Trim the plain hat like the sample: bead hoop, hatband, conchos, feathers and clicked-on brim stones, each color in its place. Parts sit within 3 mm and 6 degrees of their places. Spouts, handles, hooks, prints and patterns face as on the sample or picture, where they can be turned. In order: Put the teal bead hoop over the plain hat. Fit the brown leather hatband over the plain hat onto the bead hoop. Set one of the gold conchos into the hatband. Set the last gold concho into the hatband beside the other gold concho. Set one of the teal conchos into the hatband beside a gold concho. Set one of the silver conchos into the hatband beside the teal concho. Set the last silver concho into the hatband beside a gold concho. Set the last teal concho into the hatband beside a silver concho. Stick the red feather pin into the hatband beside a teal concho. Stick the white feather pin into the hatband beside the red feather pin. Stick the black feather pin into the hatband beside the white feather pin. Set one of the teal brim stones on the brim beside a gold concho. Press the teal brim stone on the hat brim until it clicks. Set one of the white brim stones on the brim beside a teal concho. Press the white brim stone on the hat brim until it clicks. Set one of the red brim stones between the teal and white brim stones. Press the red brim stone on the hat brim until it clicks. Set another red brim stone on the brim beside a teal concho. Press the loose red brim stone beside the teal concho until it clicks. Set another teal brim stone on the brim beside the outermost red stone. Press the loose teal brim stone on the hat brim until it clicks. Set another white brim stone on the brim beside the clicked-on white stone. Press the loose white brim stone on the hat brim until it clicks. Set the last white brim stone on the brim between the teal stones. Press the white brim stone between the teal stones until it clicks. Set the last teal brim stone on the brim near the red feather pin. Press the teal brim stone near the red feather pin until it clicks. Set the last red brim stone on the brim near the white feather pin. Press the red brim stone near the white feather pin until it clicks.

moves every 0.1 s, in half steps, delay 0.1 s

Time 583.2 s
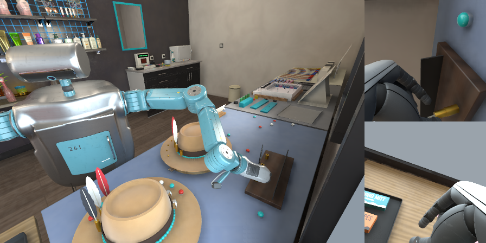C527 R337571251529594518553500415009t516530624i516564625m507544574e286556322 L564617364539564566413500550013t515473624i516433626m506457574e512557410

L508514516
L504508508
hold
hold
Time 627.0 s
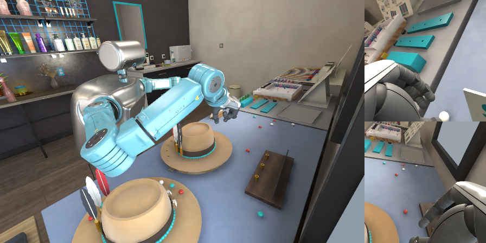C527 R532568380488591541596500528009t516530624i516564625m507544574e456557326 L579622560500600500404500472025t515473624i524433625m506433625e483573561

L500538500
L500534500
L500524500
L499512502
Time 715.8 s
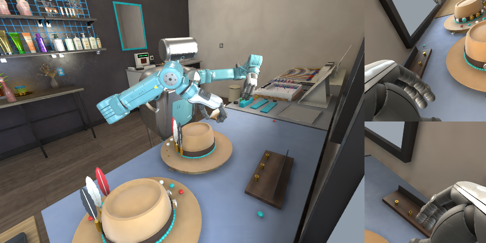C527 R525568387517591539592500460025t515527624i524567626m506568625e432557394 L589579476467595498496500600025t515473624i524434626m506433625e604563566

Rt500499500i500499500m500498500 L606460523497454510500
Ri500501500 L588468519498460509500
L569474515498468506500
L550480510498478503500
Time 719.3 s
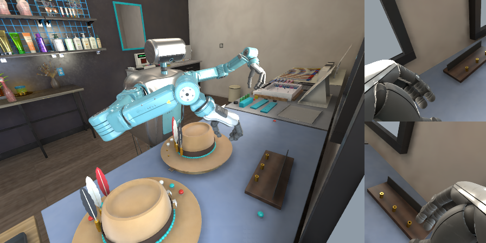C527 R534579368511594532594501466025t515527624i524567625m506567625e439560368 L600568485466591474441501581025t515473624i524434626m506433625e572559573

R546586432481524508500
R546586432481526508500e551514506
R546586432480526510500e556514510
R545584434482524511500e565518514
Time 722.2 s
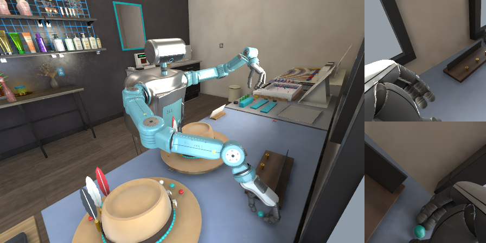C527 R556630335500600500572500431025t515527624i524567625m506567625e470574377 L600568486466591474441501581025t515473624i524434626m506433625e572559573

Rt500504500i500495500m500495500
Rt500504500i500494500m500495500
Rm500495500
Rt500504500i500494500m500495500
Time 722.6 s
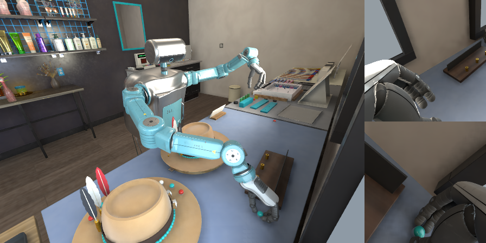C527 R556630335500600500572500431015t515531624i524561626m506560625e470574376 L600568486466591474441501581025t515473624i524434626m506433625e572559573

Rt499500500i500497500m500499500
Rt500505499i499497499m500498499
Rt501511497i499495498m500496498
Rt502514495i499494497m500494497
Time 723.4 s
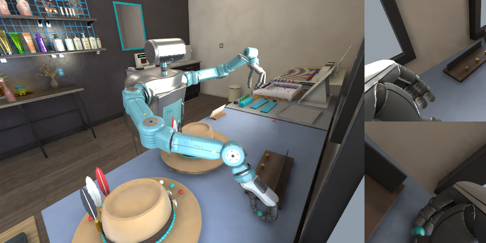C527 R556630335500600500572500431010t515533624i524558625m506558625e470574376 L600568486466591474441501581025t515473624i524434626m506433625e572559573

R488460506502500501500
R465450516506500502500
R438448526510500503500e429470468
R412452533512500504500e407470467
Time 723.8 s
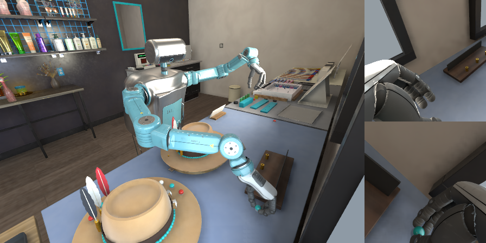C527 R553623336499600501572501431010t515533624i525558626m507558625e465571374 L601568486466591474441501581025t515473624i524434626m506433625e572559573

R397456540512500507500e398476472
R393458544515500507500e396480481
R393458544517500508500e400480489
R393458544517500508500
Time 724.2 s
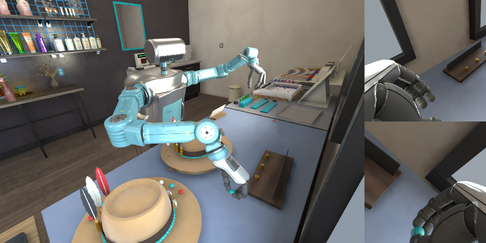C527 R532613345496599510572510431010t515533624i525557626m507558625e444566368 L600568486466591474441501581025t515473624i524434626m506433625e572559573

R401460540515500507500
R416466534512500507500
R435474526511500506500
R455484519508500503500
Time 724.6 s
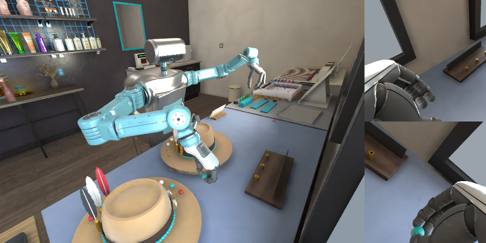C527 R512605354492598519571519433010t515533624i525557626m507558625e426563369 L600568486466591474441501581025t515473624i524434626m506433625e572559573

R474490511
R489494504503500502500
R497498500
hold
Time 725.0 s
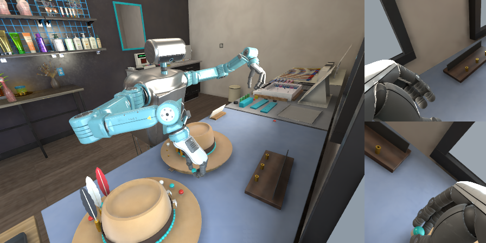C527 R505602357491597523571523433010t515533624i525557626m507558625e420562369 L600568486466591474441501581025t515473624i524434626m506433625e572559574

hold
B499503498
B495510492
B489520484
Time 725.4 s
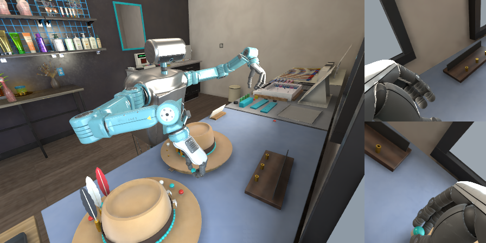C527 R504602357490597523571523433010t515533624i525557626m507558625e420562370 L601568485466591475441501581025t515473624i524434626m506433625e572559574

B483531476
B479540469
B475547463
B473552459
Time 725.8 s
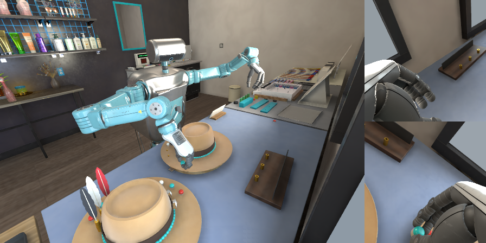C527 R494602370492597524565523428010t515533624i525557626m507558625e412562386 L600568490464591478448501585025t515473624i524434626m506433625e578559579

B472555456
B472556456
B472554457
B474550460
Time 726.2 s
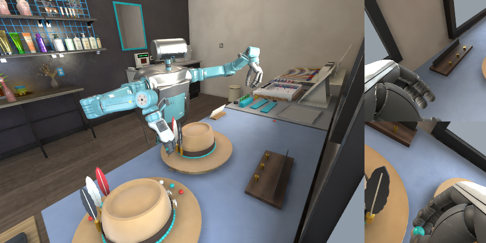C527 R478602392496597525555523419010t515533624i525557626m507558625e400562419 L600568497461591483460501592025t515473624i524434626m506433625e590559588

Rt503513496i498492497 B477545464
B481537470
B485528477
B490518485
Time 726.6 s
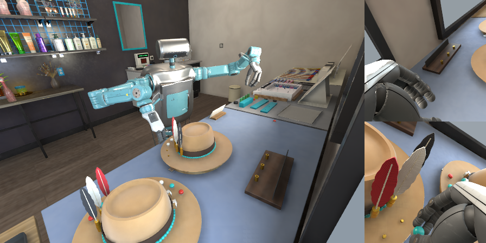C527 R469602411498597525546523414009t517533624i525557626m507557625e393562448 L601568502460591487470501595025t515473624i524434626m506433625e601559594

B496508493
hold
hold
hold
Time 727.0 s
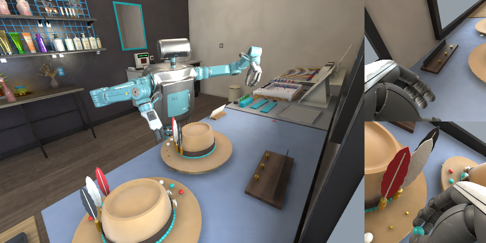C527 R467602414499597525544523413009t517533624i525557626m507557625e392562455 L601568503459591488472501596025t515473624i524434626m506433625e604559595

hold
hold
hold
R503508502496506499500
R510516507490514500500t501514496
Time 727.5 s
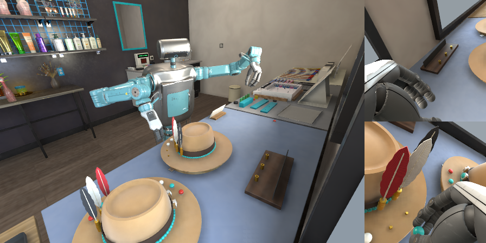C527 R467602414499597525544523413009t517533624i525557626m507557625e392562455 L601568503459591488472501596025t515473624i524434626m506433625e604559595

R514528511484522501500
R520538513479528501500
R523542515476532502500
R523540515478532503500
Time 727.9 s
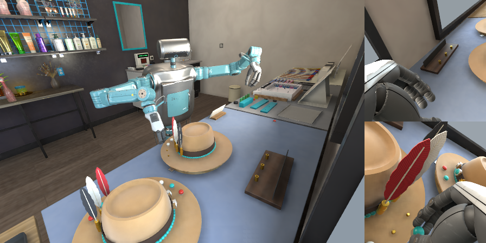C527 R470608416501599514530513406009t516533624i525557626m507557625e392564455 L601568503460591488472501596025t515473624i524434626m506433625e604559595

R520530510482524504500
R512520507488516503500
R505508504
R502502501
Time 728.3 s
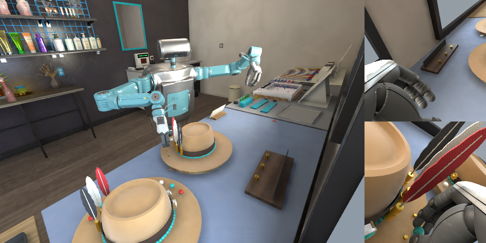C527 R474614417500600501513501401009t516533624i525557626m507557625e397566452 L601568503460591488472501596025t515473624i524434626m506433625e604559595

hold
hold
R500512500
R500524500
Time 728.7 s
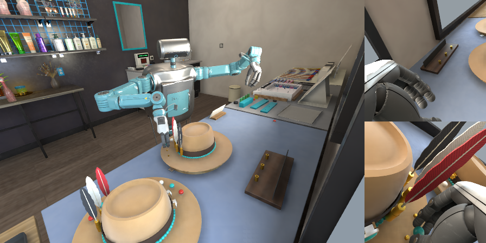C527 R474615418500600500512500401009t516533624i525557626m507557625e398567452 L601568503460591487472501596025t515473624i524434626m506433625e604559595

R503526500
R503520500
R500518500
R498514499
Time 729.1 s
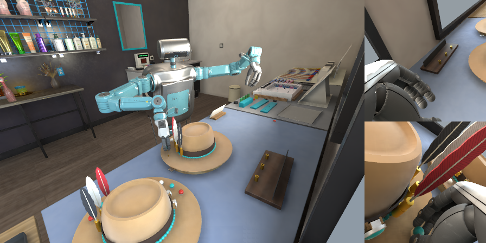C527 R474620418500600500512500401009t516533624i525557626m507557625e398568452 L601568503459591488472501596025t515473624i524434626m506433625e604559595

hold
R500502500
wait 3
Rt500510497i498495498m499496498
Rt500503499i499498499m500499499
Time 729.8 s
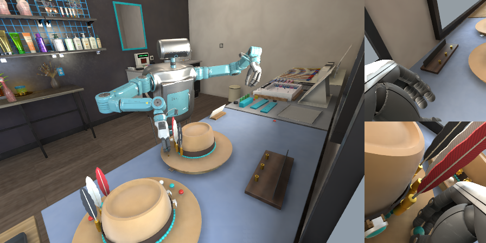C527 R474621418500600500512500401010t516533624i524557626m507557625e398569452 L601568503459591487472501596025t515473624i524434626m506433625e604559595

Rt500499500i500501500m500501500
Rt500499500
Rt500498500i500502500m500502500
Rt500498500i500502500m500503500
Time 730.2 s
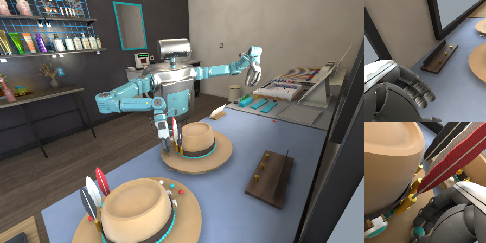C527 R474621418500600500512500401013t516531624i524559626m506558625e398569452 L601568503459591487472501596025t515473624i524434626m506433625e604559595

Rt501497500i500503500m500503500
Rt500499500i500503500m500503500
R500498500t500501500i500503500m500503500
R501488498t499502500
R501478498
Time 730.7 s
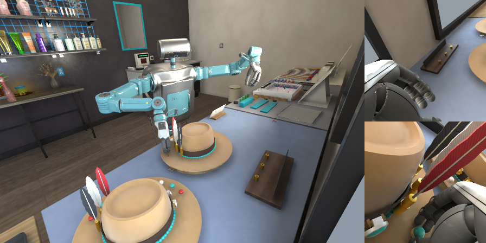C527 R474621418500600500512500401019t516529624i524563626m506563625e398569452 L601568503459591488472501596025t515473624i524434626m506433625e604559595

R501482498
hold
hold
hold
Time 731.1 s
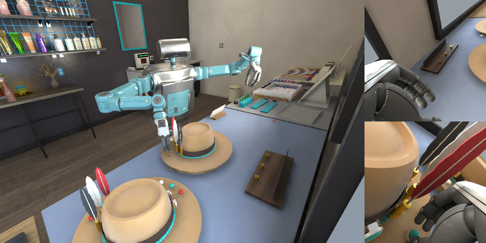C527 R474618417500600500512500401019t515530624i524564626m507564625e398568452 L601568503459591488472501596025t515473624i524434626m506433625e604559595

hold
Rt500503500i499496500m500497500
Rt500505500i499494500m500495500
Rt500505500i500494500m500495500
Rt500505500i500494500m500495500
Rt500504500i500494500m500495500
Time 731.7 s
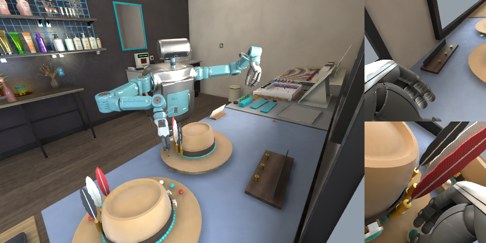C527 R474618417500600500512500401008t516535624i524558626m506559625e398568452 L601568503459591488472501596025t515473624i524434626m506433625e604559595

Rt500504500i500493499m500495500
Rt500504500m500495500
Rt499505500m500495500
Rt500504499m500498499
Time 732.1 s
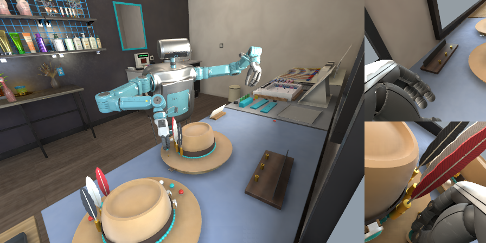C527 R474618417500600500512500401000t516539625i524551625m507554626e398568452 L601568503459591487472501596025t515473624i524434626m506433625e604559595

Rt500506497i499498499m499497497
Rm499498498
R500508500t500506498i499496499m500497499
R500516500t501506498
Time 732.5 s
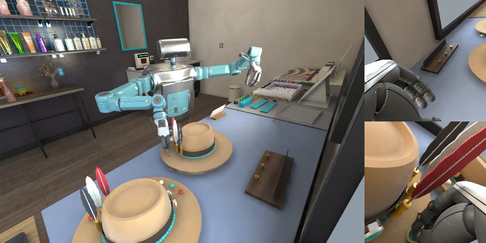C527 R474618417500600500512500401000t515542623i524550625m506551624e398568452 L601568503459591488472501596025t515473624i524434626m506433625e604559595

R500522500t501505499
R500528500
hold
hold
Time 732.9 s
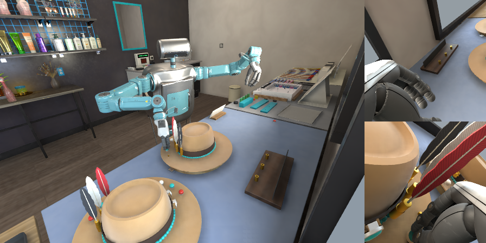C527 R474619417501600499512499401000t515539624i524548625m506550623e398568452 L600568503460591487472501596025t515473624i524434626m506433625e604559595

R499516502 L509510494501498498500
R500504503t501502499i500503500m500504501 L520522493502498494500
R502486501t500494500i502512502m500511502 L533538493503496492500
R500470500t500487500i501515501m500515502e501482498 L543550493504496488500
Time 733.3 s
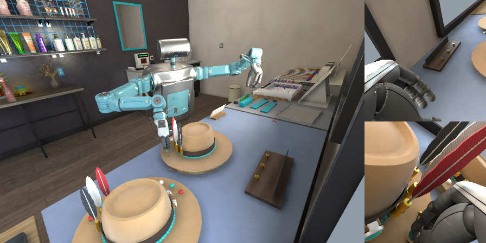C527 R474618417500600500512501401000t515541624i524551625m506552624e398568452 L604571502462592488471501596025t515473624i524434626m506433625e604560595

R500464500i500514500m500512501 L559564492505494484500
R500472500t500492500m500507500 L568574489506492482500
R500486500 L574582489507492480500
L575586487507492480500
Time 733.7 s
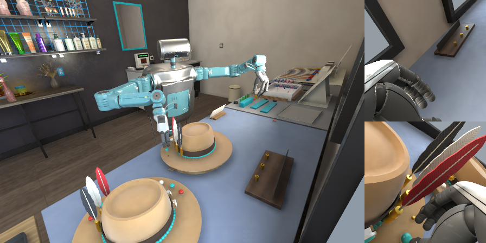C527 R474612417500600500512500401023t515528624i524566625m506566625e398566452 L617586500473596490466500594025t515473624i524434626m506433625e604563594

L575586487507490480500
L575586487507490480500e498516476
L574584489507492480500
L571578489507492480500
